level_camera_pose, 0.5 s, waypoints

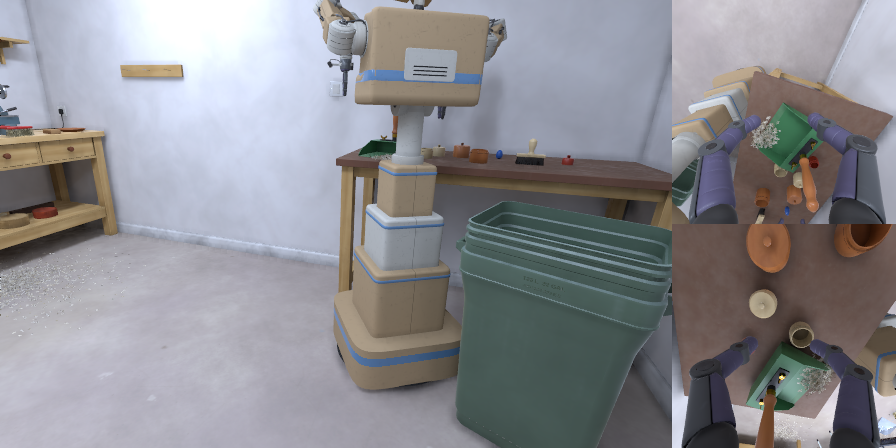R 523 53 1890, 0 100 0, -8 0 -100, 61, tips 0 -39 146, 0 39 147. L 41 -45 1868, -1 100 0, -2 0 100, 55, tips 0 36 146, 0 -35 147. Base. Camera 1116, 1 32 95, 100 -2 0
R631513723500600500492500400061t500500500i500500500 L510489717499600500498500600055t500500500i500500500 B500500500

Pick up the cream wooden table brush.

R675517735501600500513500401062 L510489717499600500498500600056
